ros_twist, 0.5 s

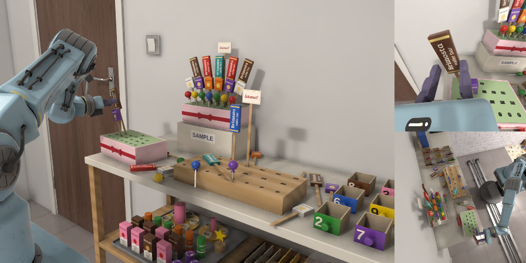R 668 446 193, 99 -10 1, -10 -93 34, 36. Base. Camera -96 -557 391, 76 60 -25, 62 -78 1

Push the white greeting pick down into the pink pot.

twist: {linear: {x: -0.086, y: -0.116, z: 0.032}, angular: {x: 0.09, y: 0.36, z: 0.09}}
gripper: {position: 0.036}
cmd_vel: {linear: {x: 0.000, y: 0.000}, angular: {z: 0.000}}
